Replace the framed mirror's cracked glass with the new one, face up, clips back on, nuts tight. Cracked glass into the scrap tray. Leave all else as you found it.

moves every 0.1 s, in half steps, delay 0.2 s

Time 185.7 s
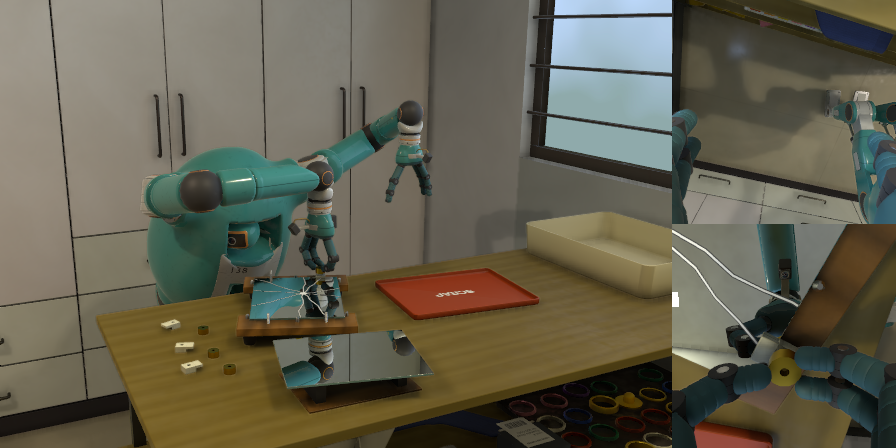C515 R490646682501600500434500575015t500483628i512515630m488515629e428588638 L553620777500600500421500439126t500575645i512426647m488426647e530588843

R500502500500388500500t500511495m500490496
R500502500498386501500t500510495i500490495m500491496
R500502500498388501500
R500504500500388500500t500509496i500491496m500492496
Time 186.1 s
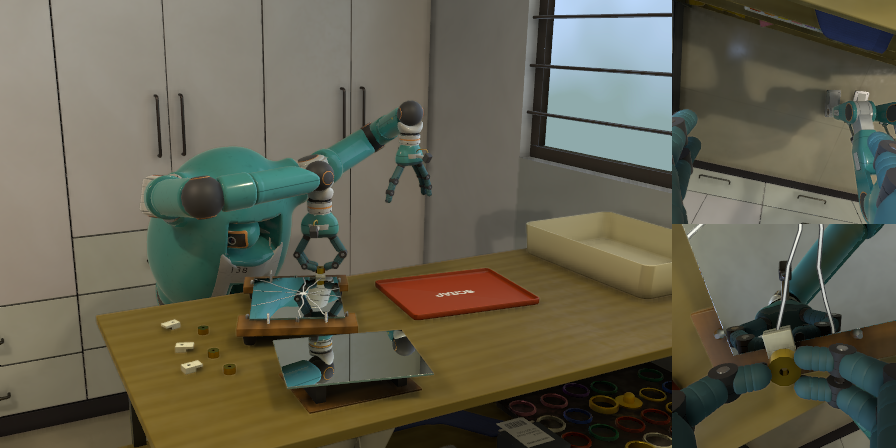C515 R490646682500600500400500502015t500483629i512515631m488515630e429591638 L553620777500600500421500439126t500575645i512426647m488426647e530588843

R500504500500388500500t500508496
R500504500500388500500i500492496
R500504500500388500500
R500504500500388500500e503508500
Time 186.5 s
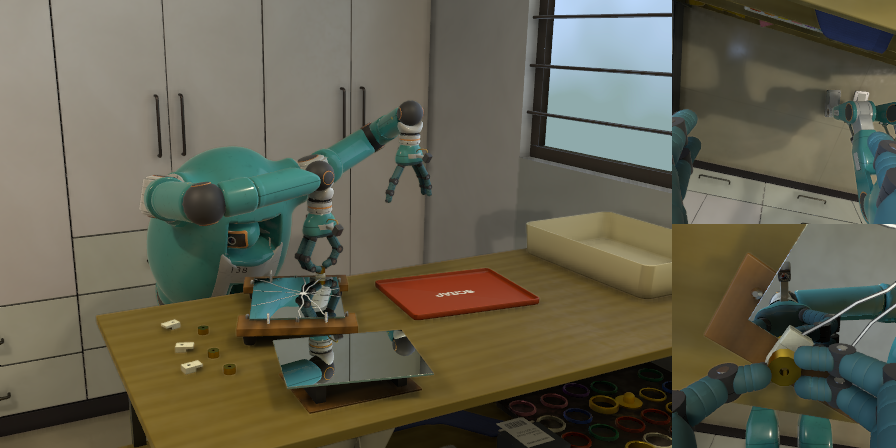C515 R490645682500600500431500427015t500483629i512515631m488515630e430594638 L553620777500600500421500439126t500575645i512426647m488426647e530588843

R500504500500388500500
R500504500500386500500t500508497m500493497
R500504500500386500500
R500504500500388500500
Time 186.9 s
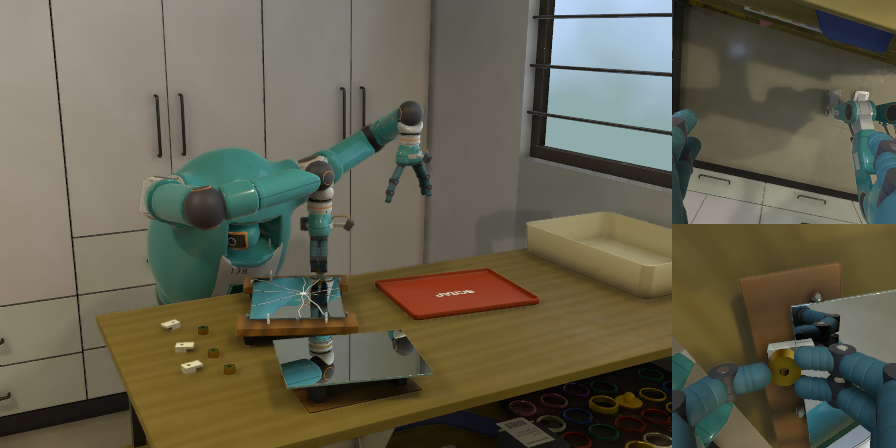C515 R490645682500600500507500400015t500483629i512515631m488515630e430597638 L553620777500600500421500439126t500575645i512426647m488426647e530589843

R501504502500390500500
R501504502500390500500
R501504502500386500500
R501504502498386501500e504506502
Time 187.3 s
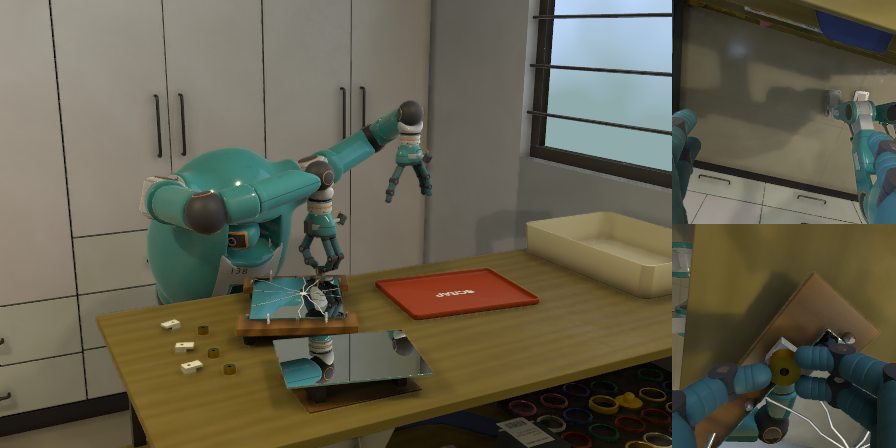C515 R490645682500600500578500437015t500483629i512515631m488515630e430599637 L553620777500600500421500439126t500575645i512426647m488426647e530589843

R501504502498388501500
R500504503500396500500t500506497i500494497m500494497
R500504503500434500500t500502499i500498499m500498499
R500504503500476500500t500499500i500501500m500501500
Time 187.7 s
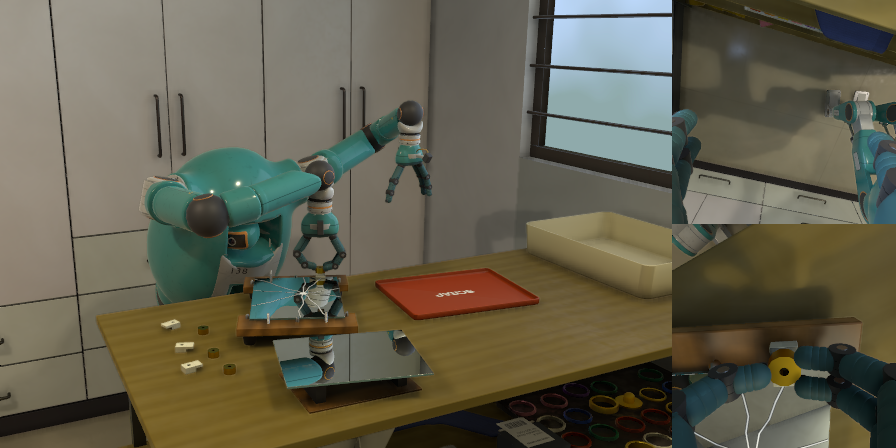C515 R490645682500600499599500515015t500482629i512515631m488515630e431601638 L553620777500600500421500439126t500575645i512426647m488426647e530589843

Rt500498500i500502500m500502500
Rt500497500i500504500m500504500
R500502500t500496500i500505500m500505500
Rt500495500i500506500m500506500
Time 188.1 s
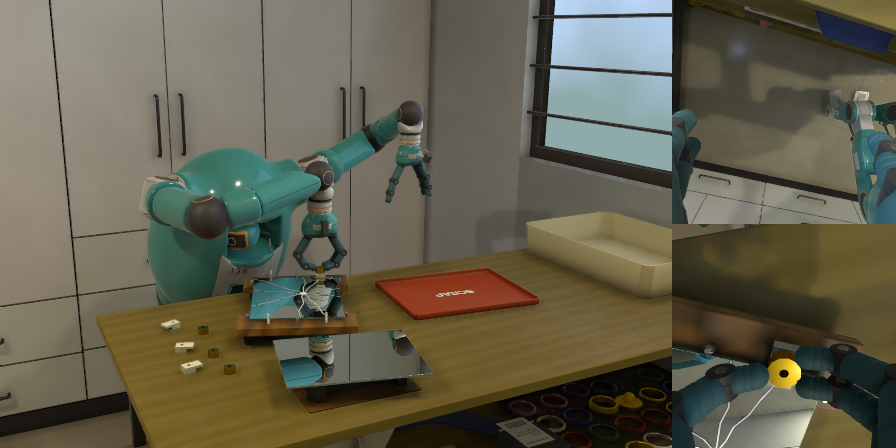C515 R490646682500600500594500534018t500481629i512516631m488516630e431602638 L553620777500600500421500439126t500575645i512426647m488426647e530589843

Rt500497501
Rm500503501
hold
hold
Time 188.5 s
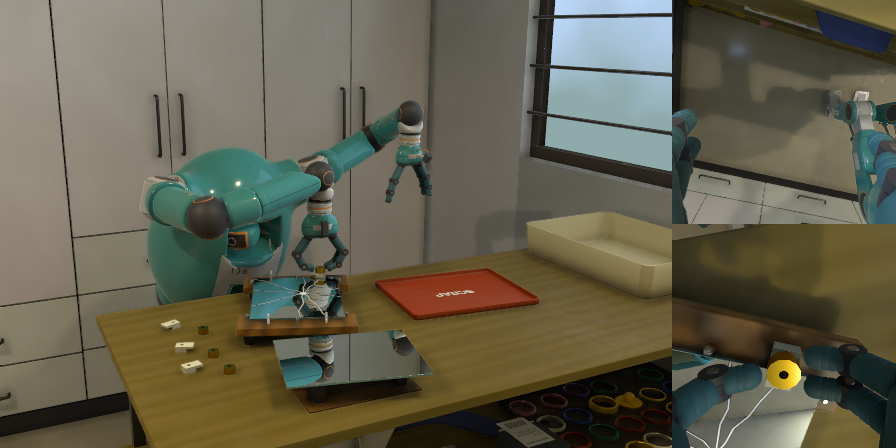C515 R490646682500600500594500534029t500476630i512522631m488522630e431602638 L553620777500600500421500439126t500575645i512426647m488426647e530589843

hold
R500500500500546500500
R500500500500592500500
R500500500502610499500e497488500
R500500500502612499500
R500500500502612499500
